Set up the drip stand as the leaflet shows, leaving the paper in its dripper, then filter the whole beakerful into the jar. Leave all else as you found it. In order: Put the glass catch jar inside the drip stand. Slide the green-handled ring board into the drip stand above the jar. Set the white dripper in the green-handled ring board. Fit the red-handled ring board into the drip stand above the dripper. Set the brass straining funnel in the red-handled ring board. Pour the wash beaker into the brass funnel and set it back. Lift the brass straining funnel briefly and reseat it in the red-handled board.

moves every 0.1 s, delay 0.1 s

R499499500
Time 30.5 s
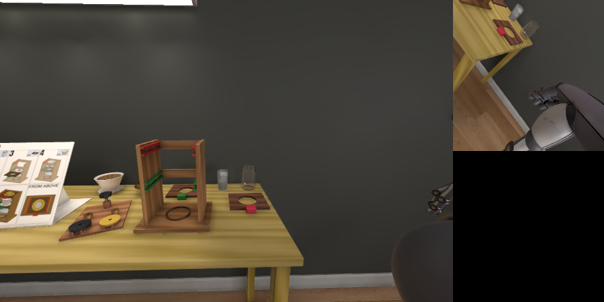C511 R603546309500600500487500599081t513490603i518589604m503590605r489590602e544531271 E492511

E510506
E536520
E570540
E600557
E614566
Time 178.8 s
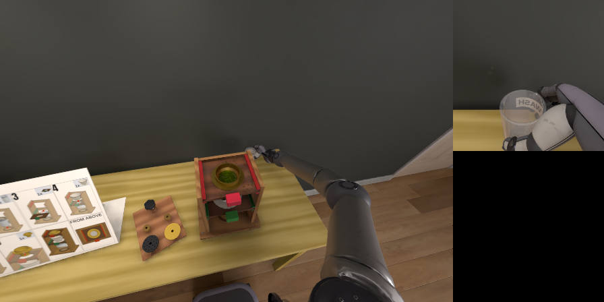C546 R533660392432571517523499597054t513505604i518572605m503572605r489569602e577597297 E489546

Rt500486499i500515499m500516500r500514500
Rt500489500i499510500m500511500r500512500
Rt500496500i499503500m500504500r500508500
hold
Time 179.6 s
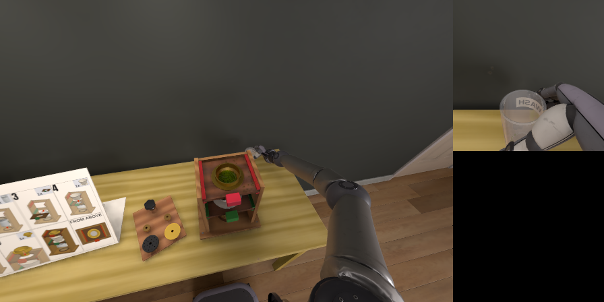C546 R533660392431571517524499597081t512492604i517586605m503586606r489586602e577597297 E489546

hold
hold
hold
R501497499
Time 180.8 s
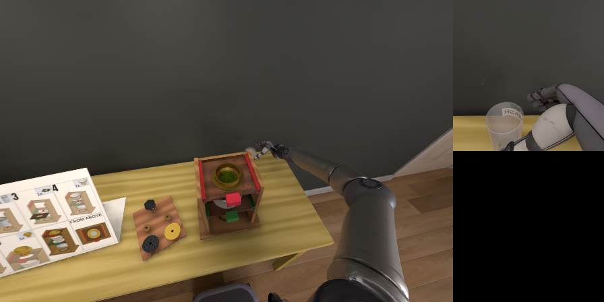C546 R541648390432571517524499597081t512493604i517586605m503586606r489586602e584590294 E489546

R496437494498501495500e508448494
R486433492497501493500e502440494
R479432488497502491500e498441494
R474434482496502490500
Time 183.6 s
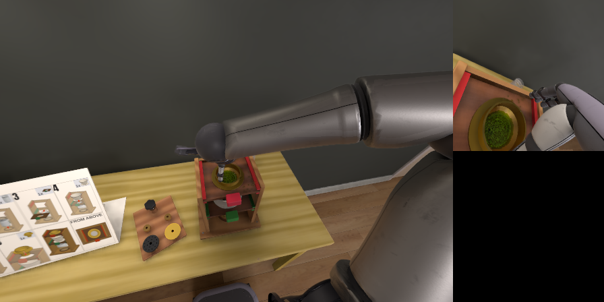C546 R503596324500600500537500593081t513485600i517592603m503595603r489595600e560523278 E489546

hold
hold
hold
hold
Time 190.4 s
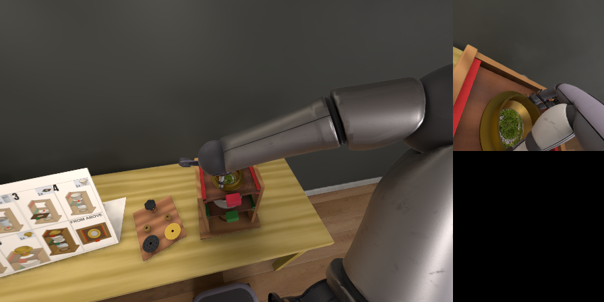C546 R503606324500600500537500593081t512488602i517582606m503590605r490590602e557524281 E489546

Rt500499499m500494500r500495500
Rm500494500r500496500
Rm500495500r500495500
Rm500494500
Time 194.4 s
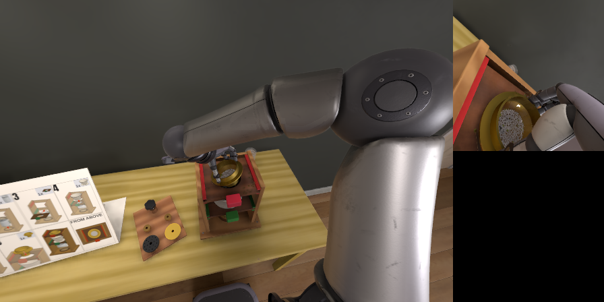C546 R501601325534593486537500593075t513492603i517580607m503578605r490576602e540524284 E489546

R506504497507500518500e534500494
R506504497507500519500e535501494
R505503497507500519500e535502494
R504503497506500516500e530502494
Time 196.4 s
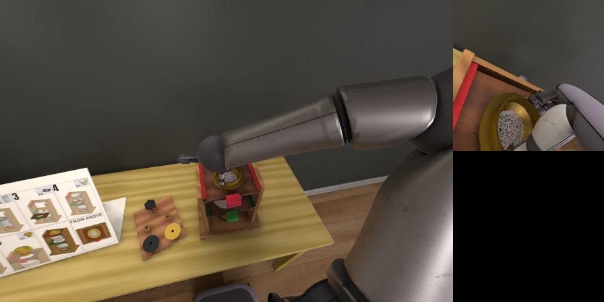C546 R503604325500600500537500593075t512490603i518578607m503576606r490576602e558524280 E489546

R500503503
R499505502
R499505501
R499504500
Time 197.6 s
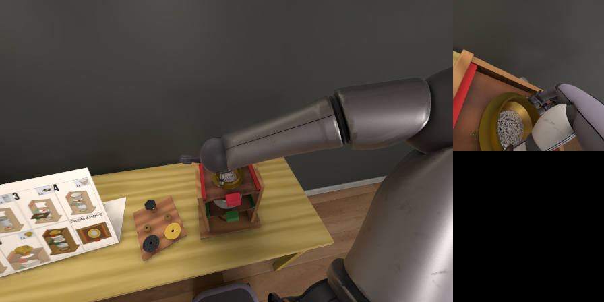C546 R503605326498600502537499593075t513490603i517578607m503576606r490576602e558525281 E489546

hold
R499501500
R499499500
R499495500
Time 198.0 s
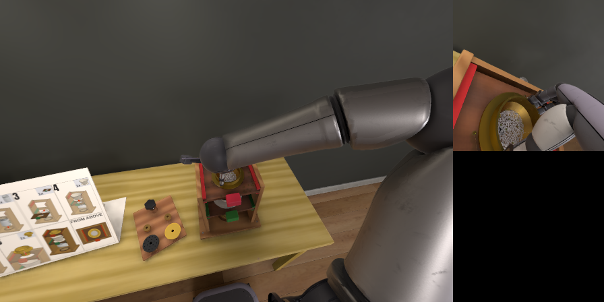C546 R503605326498600502537499593075t513490603i517578607m503576606r490576602e558525281 E489546

R499491500
R499489500
R500490499
R500493499
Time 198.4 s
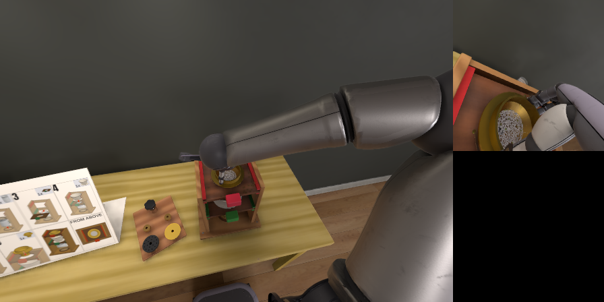C546 R503603326498600501537500593075t514490603i517578607m503576606r490576602e559524280 E489546

hold
Rt500535501i499482501m501487499
hold
hold
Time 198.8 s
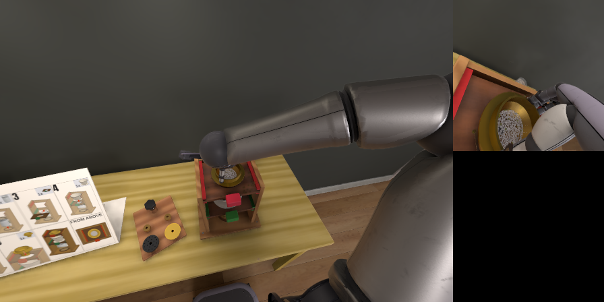C546 R503601326498600501537500593075t514490603i517578607m503576606r490576602e559524279 E489546

hold
Rt499534501i499482501
hold
hold
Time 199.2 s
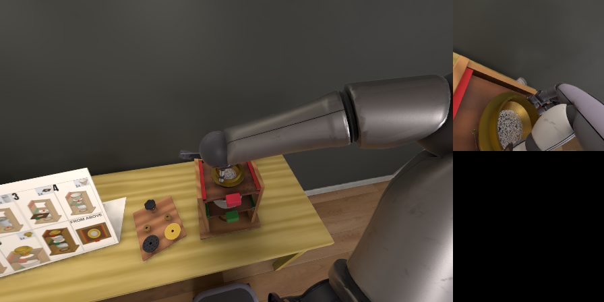C546 R503601326498600501537500593075t514490603i517578607m503576606r490576602e559524279 E489546

hold
hold
hold
hold
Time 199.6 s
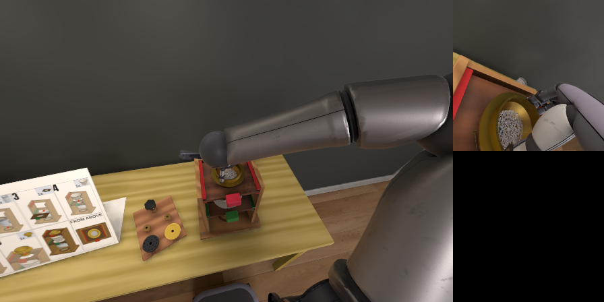C546 R503601326498600501537500593075t513490603i517578607m503576606r490576602e559524279 E489546

hold
hold
hold
hold
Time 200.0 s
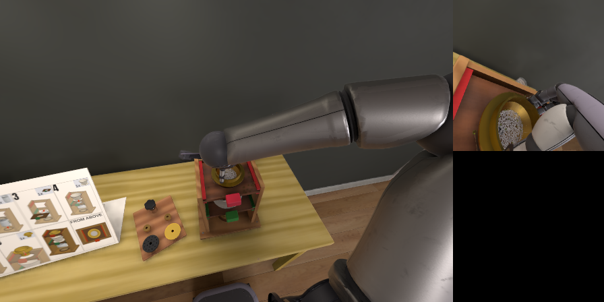C546 R503602326498600501537500593075t513490603i517578607m503576606r490576602e559524279 E489546

hold
Rt499534501i499482501
hold
hold
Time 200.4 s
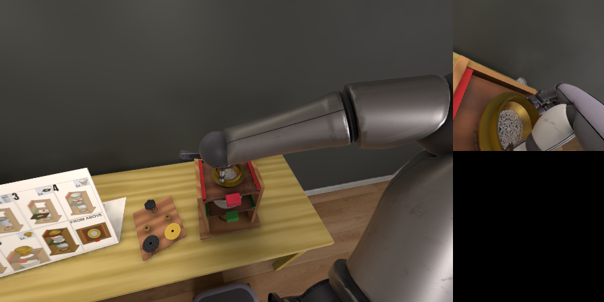C546 R503602326498600501537500593075t512490603i517578607m503576606r490576602e559524279 E489546

hold
hold
hold
hold
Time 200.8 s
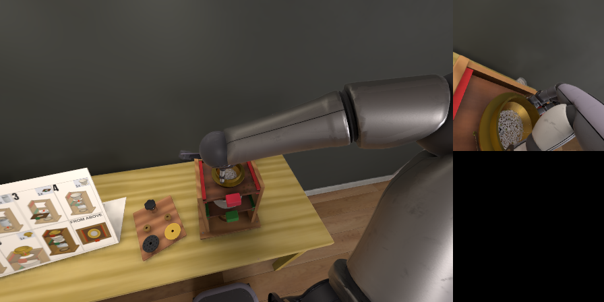C546 R503602326498600501537500593075t512490603i517578607m503577606r490576602e559524279 E489546

hold
hold
hold
hold
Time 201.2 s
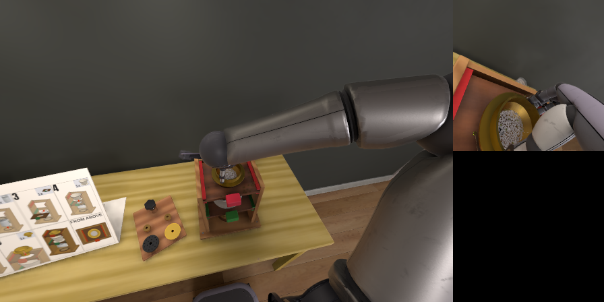C546 R503602326498600501537500593075t512490603i517578607m503577606r490576602e559524279 E489546

hold
hold
hold
hold
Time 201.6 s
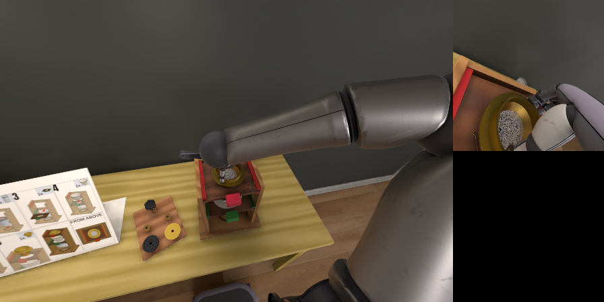C546 R503602326498600501537500593075t512490603i517578607m503577606r490576602e559524279 E489546

hold
Rt501533501
hold
hold
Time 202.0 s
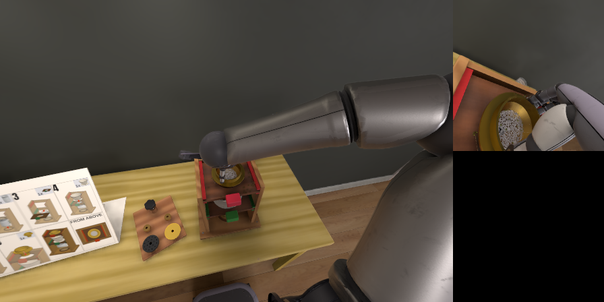C546 R503602326498600501537500593075t512490603i517578607m503577606r490576602e559524279 E489546

hold
hold
hold
hold
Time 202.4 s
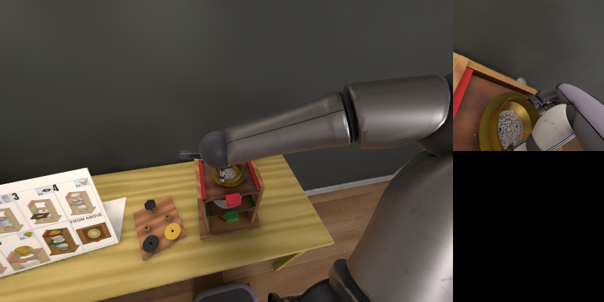C546 R503602326498600501537500593075t512490603i517578607m503577606r490576602e559524279 E489546

hold
hold
hold
Rt502533502i499481501
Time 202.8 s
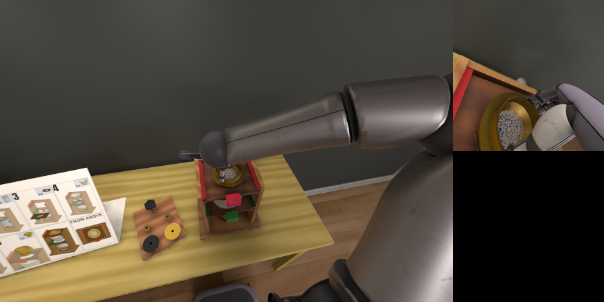C546 R503602326498600501537500593075t512490603i517578607m503577606r490576602e559524279 E489546

hold
hold
R499501500500500501500
R499502500499500501500
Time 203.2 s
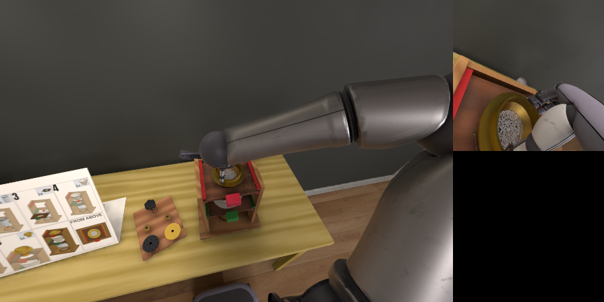C546 R503602326498600501537500593075t513489603i517578607m503576606r490576602e559524279 E489546

R499504500
R499505500498500501500
R499507499
R499507499
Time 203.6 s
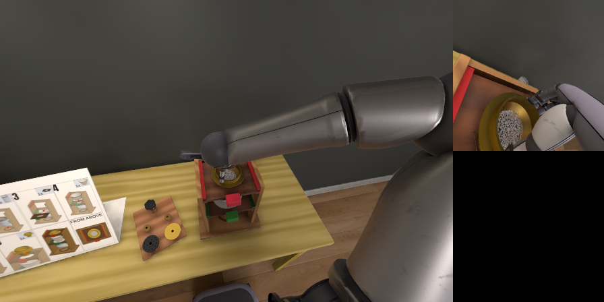C546 R503603326497600500537501593075t513489603i517578607m503576606r490576602e559524280 E489546

R499507499
R499505500
R499504500
hold
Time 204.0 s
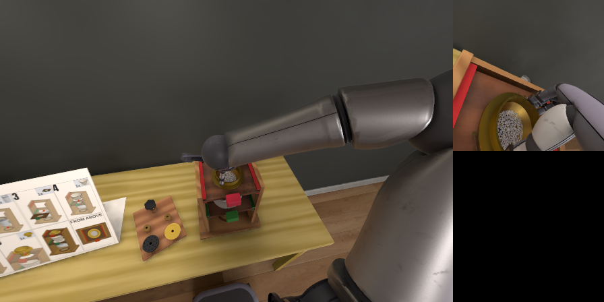C546 R503605326496600499537502593075t513489603i517578607m503576606r490576602e559525281 E489546

hold
hold
hold
R499501499499500501500
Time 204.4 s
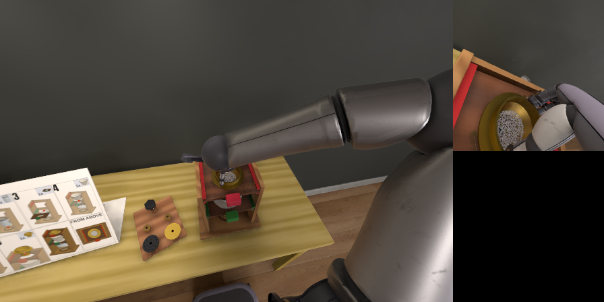C546 R503605326496600499537502593075t513489603i517578607m503576606r490576602e559525281 E489546

hold
hold
hold
hold
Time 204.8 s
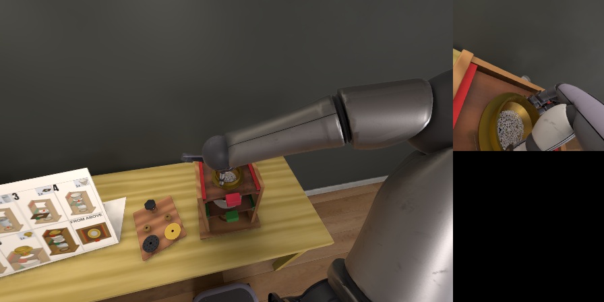C546 R503605326496600499537503593075t513489603i517578607m503576606r490576602e559525281 E489546

Rt501525503i499487501m501491499
Rt500508502i499496501m500497500
Rt500499500i500501500m500501500r500501500
Rt500498500i500502500m500502500r500503500
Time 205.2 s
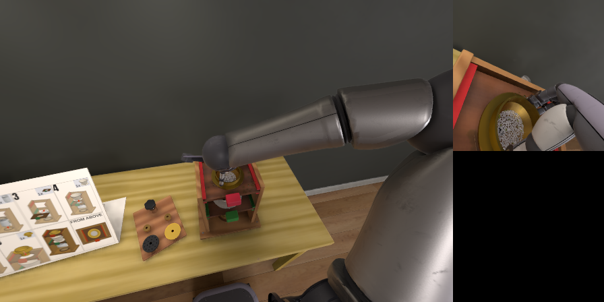C546 R503606326496600499537503593076t513488603i517578607m503576606r490576602e559525281 E489546

Rt500498499i500504499m500503500r500504500
Rt500497499i500505498m500505500r500505500
Rt500495497i500512495m500518497r500513498
Rt500498499i500519491m500520496r500512498
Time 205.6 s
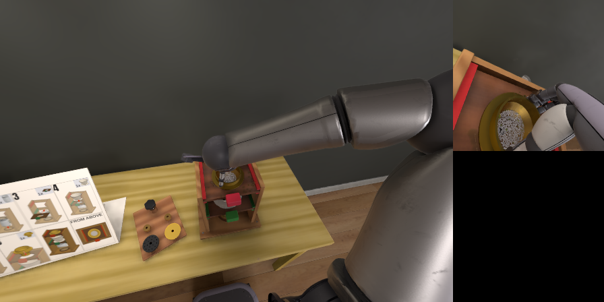C546 R503606326496600499537503593081t513485601i517581607m503580606r490581602e559525281 E489546

Rt500501500i500518491m501519495r500511498
Ri500510495m500505498
Ri500500499m500497500
R499497500t500501500
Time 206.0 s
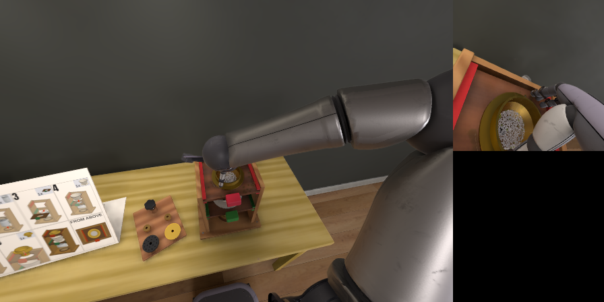C546 R503606326496600498537503593081t513485601i517596601m503599602r490593600e559525281 E489546

R499495500i501499500m500496501
R499488499e505500497
R498482497e506498494
R496474491i500503498e506495490
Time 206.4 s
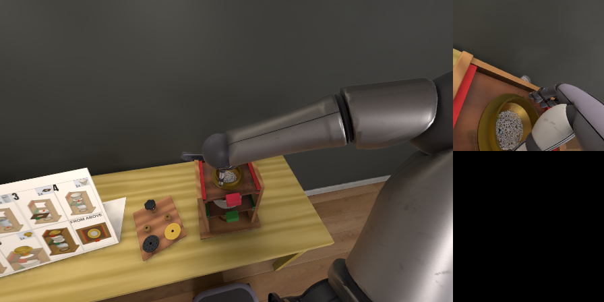C546 R503604326495600498537503593081t513486601i518590604m503594603r490594600e559525281 E489546

R493469483e505491485
R489466471e505493486
R485466462e507498493
R484469457e505501498
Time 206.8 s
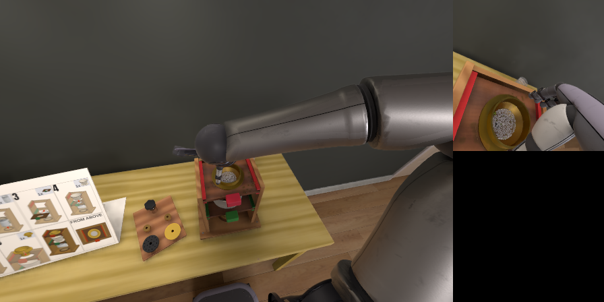C546 R501595320495600498537503593081t513486601i518590604m503593603r490594600e561523277 E489546

R485473459e502502501
R488480467e499501502
R491486477e498502503
R494492487
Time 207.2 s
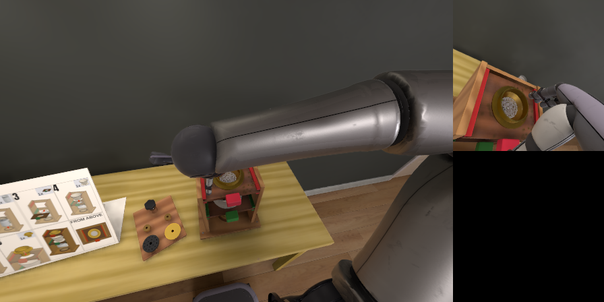C546 R496586308496600499537503593081t513486601i517590604m503593603r490594600e563523276 E489546

hold
hold
hold
hold
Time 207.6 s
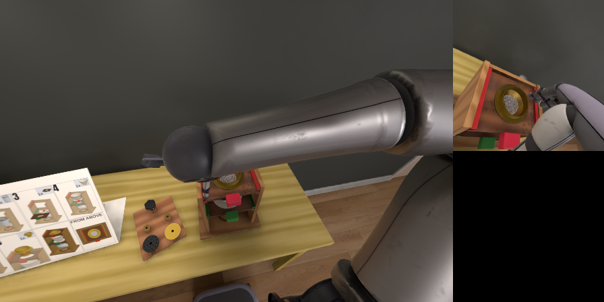C546 R496585306495600498537503593081t513486601i517590604m503593603r490594600e562523277 E489546

hold
hold
hold
hold
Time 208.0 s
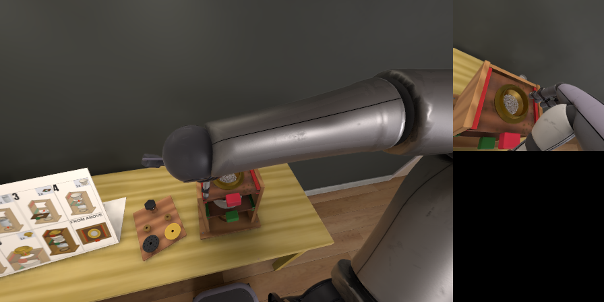C546 R496585306495600498537503593081t513486601i518590604m503593603r490594600e562523277 E489546

hold
hold
hold
hold
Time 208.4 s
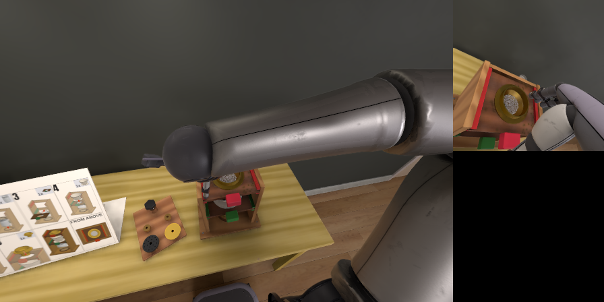C546 R496585306495600498537503593081t513486601i518590604m503593603r490594600e562523277 E489546

hold
hold
hold
hold
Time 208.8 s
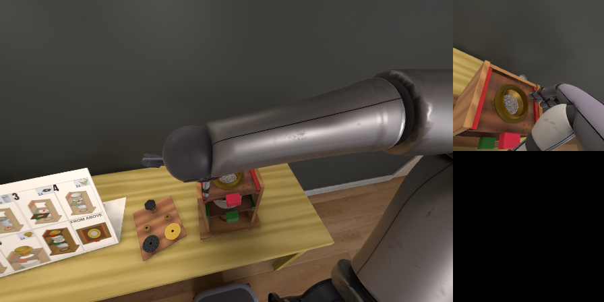C546 R496585306495600498537503593081t513486601i518591604m503593603r490594600e562523277 E489546

hold
hold
hold
hold
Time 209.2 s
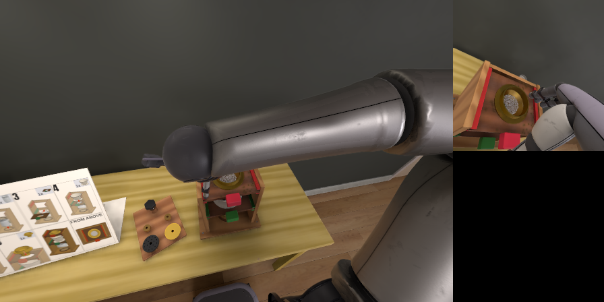C546 R496585306495600498537503593081t513486601i518591604m503593603r490594600e562523277 E489546

hold
hold
hold
hold
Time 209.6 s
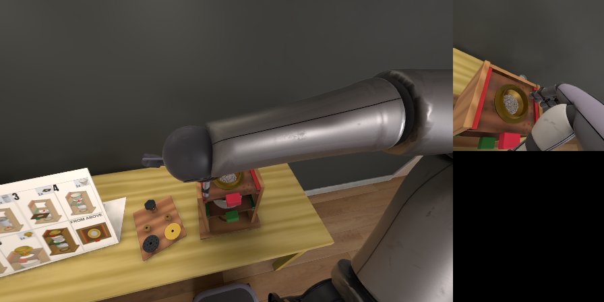C546 R496585306495600498537503593081t513486601i518591603m503593603r490594600e562523277 E489546

hold
hold
hold
hold
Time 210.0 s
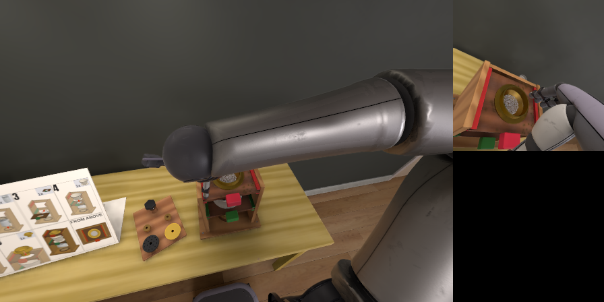C546 R496585306495600498537503593081t513486601i518591603m503593603r490594600e562523277 E489546

hold
hold
hold
hold
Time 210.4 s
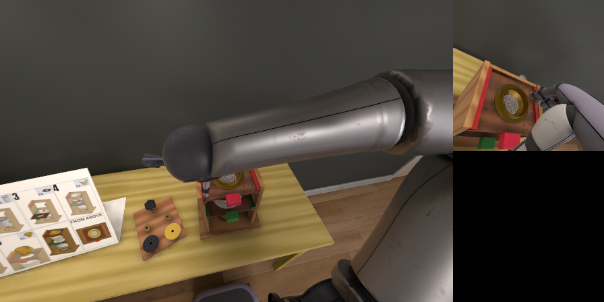C546 R496585306495600498537503593081t513486601i518591603m503593603r490594600e562523277 E489546

hold
hold
hold
hold
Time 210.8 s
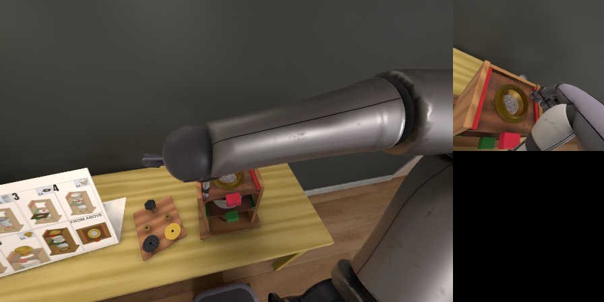C546 R496585306495600498537503593081t513486601i518592603m503593603r490594600e562523277 E489546

hold
hold
Ri500501499
Ri500501499
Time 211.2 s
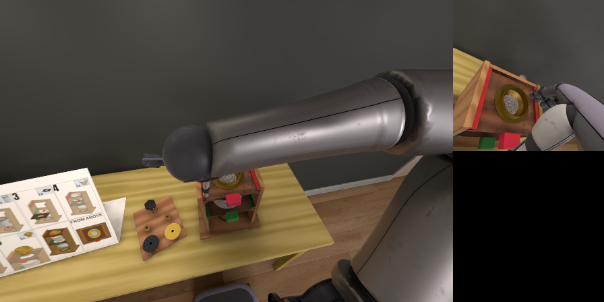C546 R496585306495600498537503593081t513486601i518592603m503593603r490594600e562523277 E489546

hold
hold
hold
hold
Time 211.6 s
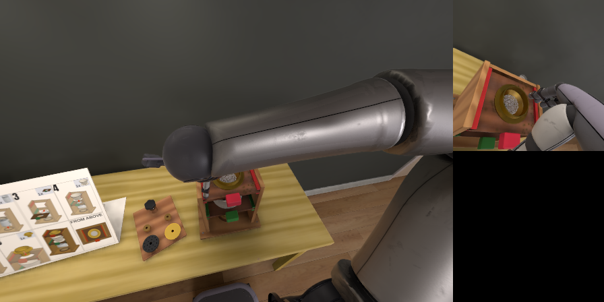C546 R496585306495600498537503593081t513486601i517590604m503593603r490594600e562523277 E489546

hold
hold
hold
hold
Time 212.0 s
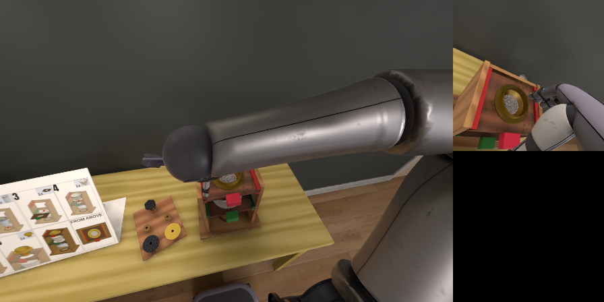C546 R496585306495600498537503593081t513486601i517590604m503593603r490594600e562523277 E489546

hold
hold
hold
hold
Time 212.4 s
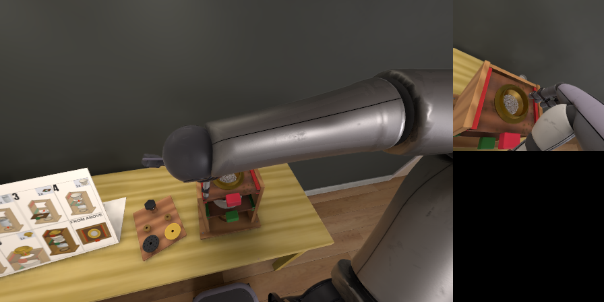C546 R496585306495600498537503593081t513486601i517590604m503593603r490594600e562523277 E489546

hold
hold
hold
hold
